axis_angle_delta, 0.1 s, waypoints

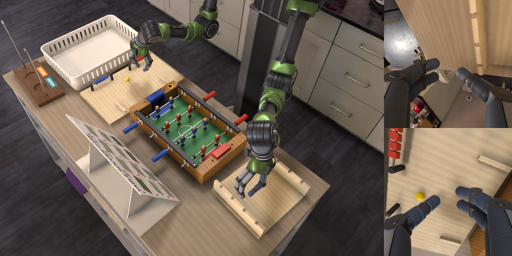R 494 -304 977, 0 -3 -100, -41 91 -2, 23, tips 0 -20 145, 12 19 146, -12 20 147. L 674 510 1049, 58 9 -81, -76 41 -50, 25, tips 0 21 145, 12 -21 147, -12 -21 146. Base. Camera 1174 755 2056, -43 -45 -78, -73 69 1

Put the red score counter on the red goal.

right position: -4.9 -9.9 -1.7; rotation: -0.06 -0.05 -1.00 22.4; gripper: 2.3; thumb: 0.0 0.0 0.0; index: 0.0 -0.1 0.0; middle: 0.0 0.0 -0.1
left position: 0.0 0.0 0.0; gripper: 2.5; thumb: 0.0 0.0 0.0; index: 0.0 -0.1 0.0; middle: 0.0 -0.1 0.1
base: 0.0 0.0 0.0
